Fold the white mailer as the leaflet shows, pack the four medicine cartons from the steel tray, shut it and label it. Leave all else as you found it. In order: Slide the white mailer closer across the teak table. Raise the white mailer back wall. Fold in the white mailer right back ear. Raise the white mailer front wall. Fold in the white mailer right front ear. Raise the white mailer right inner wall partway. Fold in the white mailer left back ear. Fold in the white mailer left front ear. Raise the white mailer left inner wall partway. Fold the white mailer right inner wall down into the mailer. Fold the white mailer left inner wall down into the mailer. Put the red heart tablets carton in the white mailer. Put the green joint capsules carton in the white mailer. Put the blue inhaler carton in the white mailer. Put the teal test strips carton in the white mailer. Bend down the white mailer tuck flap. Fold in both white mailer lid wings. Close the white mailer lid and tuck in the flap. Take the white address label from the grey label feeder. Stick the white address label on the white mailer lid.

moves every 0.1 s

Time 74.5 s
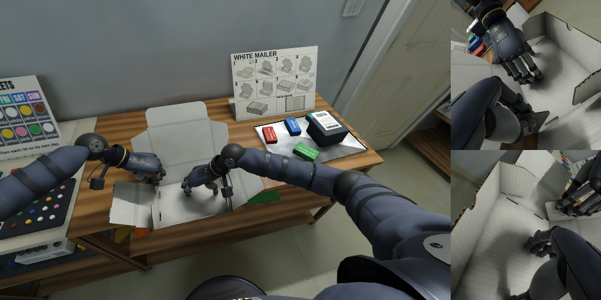C550 R478655331499600500400499498078t516499624i521592625m505592625r487593622l472594607e578605309 L439642334499600505402500478000t515461624i521448626m504448624r486450622l472451609e377582262 E486550

L505514481515496503500r502506497
L504516483515497502500
L504516487512497501500
L503516491507496501500
L502514497498494498500
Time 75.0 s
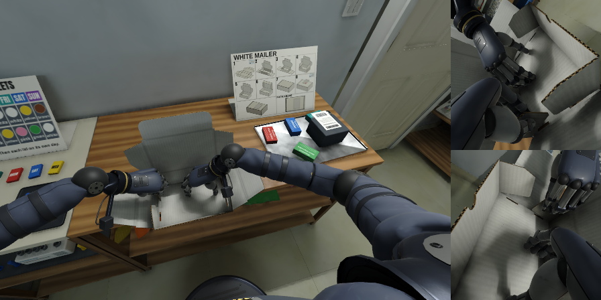C550 R478655331499600500400499498077t516499624i521592625m505592625r487593622l472594607e577605309 L442647328493595530404502472000t514460624i519447626m504448624r487450622l472450609e372584250 E486550

L501512503490493496500
L500509504491495497500
Lt505470485i500522490r501505498l500502500
hold
hold
